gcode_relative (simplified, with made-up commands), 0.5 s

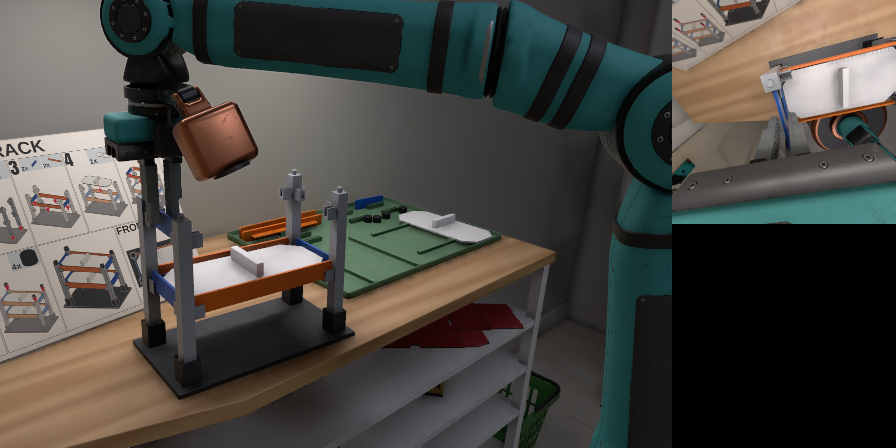R 664 99 218, 0 0 -100, -50 -87 0, 13. Camera 220 653 446, 34 -88 -33, -93 -38 4

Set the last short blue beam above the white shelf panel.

G91 G1 X-0.5 Y-12.2 Z20.9 A-0.1 B0.0 C-0.2 S13.5
